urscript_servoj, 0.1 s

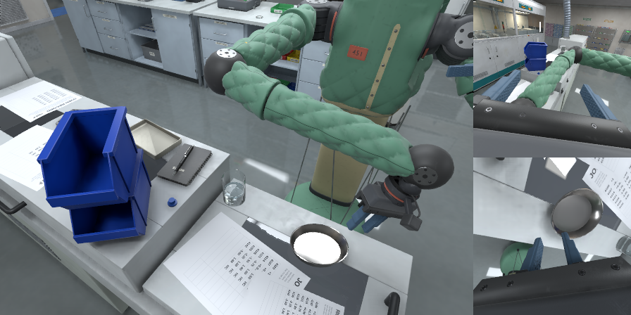R joints 90 9 -97 97 -103 100 53, 715 152 81, 19 -29 -94, 54 -77 34, 35. L joints 33 41 4 135 -82 66 -14, 589 220 419, 38 -92 -11, -92 -37 -13, 110. Torso joints 764. Camera 1183 103 648, -62 -40 -67, -52 85 -2
servoj([1.5791, 0.1528, -1.6877, 1.6930, -1.7923, 1.7369, 0.9287]) # right
rq_move(174) # right
servoj([0.5750, 0.7185, 0.0705, 2.3571, -1.4324, 1.1496, -0.2461]) # left
rq_move(0) # left
set_torso([0.764])

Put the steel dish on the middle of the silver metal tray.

servoj([1.5720, 0.1520, -1.6940, 1.6900, -1.8026, 1.7290, 0.9308]) # right
servoj([0.5714, 0.7179, 0.0719, 2.3593, -1.4324, 1.1487, -0.2474]) # left
